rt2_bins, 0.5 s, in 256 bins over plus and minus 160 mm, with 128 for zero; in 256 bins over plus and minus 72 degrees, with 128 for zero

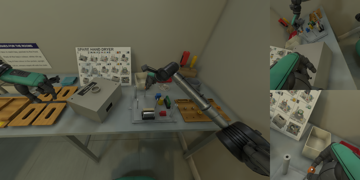R 593 -93 107, 3 27 -96, 100 0 3, 5, tips 16 32 125, 16 59 126, 6 44 65, -10 43 57, -22 41 52. L 421 367 194, -1 -1 -100, -27 96 -1, 26, tips 15 -19 124, 15 -75 125, 7 -43 74, -10 -40 66, -21 -39 59. Base. Camera 145 -2 479, 75 -3 -66, -3 -100 0

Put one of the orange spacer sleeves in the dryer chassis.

0 128 128 76 128 128 128 255 127 131 127 129 125 127 128 128 128 128 128 128 128 128 128 128 128 128 128 128 128 187 128 128 128 128 128 128 128 128 128 128 128 128 128 128 128 128 128 128
